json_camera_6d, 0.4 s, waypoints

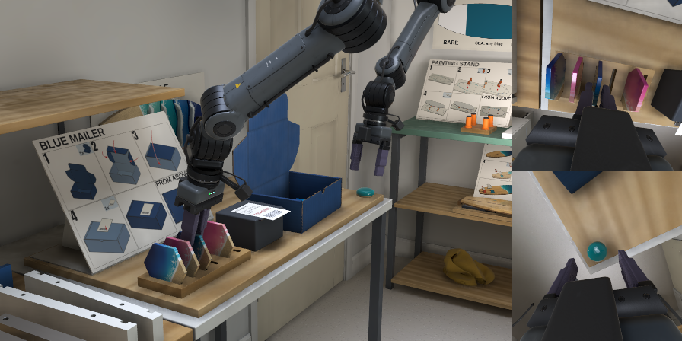R 309 -5 1962, -15 98 12, -65 -19 74, 78. L -128 131 1415, -21 90 38, 54 -22 81, 18. Base. Camera 589, -1 -97 -25
{"right": {"position": [0.309, -0.005, 1.962], "rotation": [-0.747, -0.036, -0.664, -0.648, -0.187, 0.738], "gripper": 0.078}, "left": {"position": [-0.128, 0.131, 1.415], "rotation": [-0.818, -0.377, 0.435, 0.536, -0.223, 0.814], "gripper": 0.018}, "base": [0.000, 0.000, 0.000]}

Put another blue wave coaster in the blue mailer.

{"right": {"position": [0.309, -0.005, 1.962], "rotation": [-0.746, -0.037, -0.664, -0.648, -0.186, 0.738], "gripper": 0.078}, "left": {"position": [-0.128, 0.137, 1.417], "rotation": [-0.817, -0.374, 0.438, 0.536, -0.215, 0.816], "gripper": 0.000}, "base": [0.000, 0.000, 0.000]}
